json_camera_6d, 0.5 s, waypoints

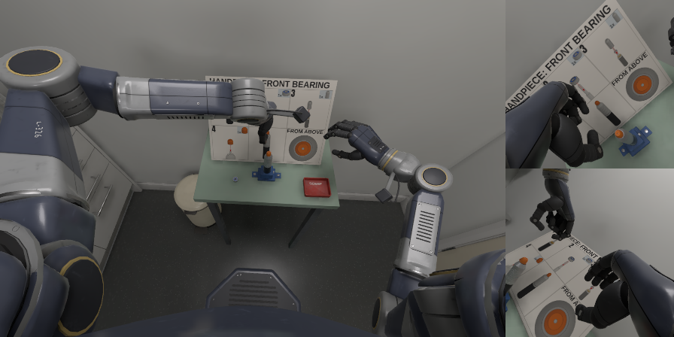R 232 -71 617, -47 -8 88, -48 -82 -33, 40, tips 15 19 124, 21 74 126, 4 74 125, -12 75 122, -27 77 109. L 40 -102 617, 4 53 85, -24 83 -51, 16, tips 17 -25 107, 17 -68 108, 6 -43 74, -10 -41 66, -22 -39 60. Base. Head 3 58. Camera 692, 0 -52 -85
{"right": {"position": [0.232, -0.071, 0.617], "rotation": [-0.744, 0.573, -0.343, -0.475, -0.816, -0.329], "gripper": 0.040, "thumb": [0.015, 0.019, 0.124], "index": [0.021, 0.074, 0.126], "middle": [0.004, 0.074, 0.125], "ring": [-0.012, 0.075, 0.122], "little": [-0.027, 0.077, 0.109]}, "left": {"position": [0.040, -0.102, 0.617], "rotation": [0.969, 0.186, -0.160, -0.243, 0.826, -0.508], "gripper": 0.016, "thumb": [0.017, -0.025, 0.107], "index": [0.017, -0.068, 0.108], "middle": [0.006, -0.043, 0.074], "ring": [-0.010, -0.041, 0.066], "little": [-0.022, -0.039, 0.060]}, "base": [0.000, 0.000, 0.000], "head": [0.048, 1.018]}

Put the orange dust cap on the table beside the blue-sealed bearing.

{"right": {"position": [0.231, -0.070, 0.615], "rotation": [-0.745, 0.572, -0.344, -0.476, -0.816, -0.328], "gripper": 0.040, "thumb": [0.015, 0.019, 0.124], "index": [0.021, 0.074, 0.126], "middle": [0.004, 0.074, 0.125], "ring": [-0.012, 0.075, 0.122], "little": [-0.027, 0.077, 0.110]}, "left": {"position": [0.047, -0.062, 0.655], "rotation": [0.883, 0.400, -0.245, -0.469, 0.751, -0.464], "gripper": 0.016, "thumb": [0.017, -0.025, 0.107], "index": [0.017, -0.068, 0.108], "middle": [0.006, -0.043, 0.075], "ring": [-0.010, -0.041, 0.067], "little": [-0.021, -0.039, 0.060]}, "base": [0.000, 0.000, 0.000], "head": [0.048, 1.018]}
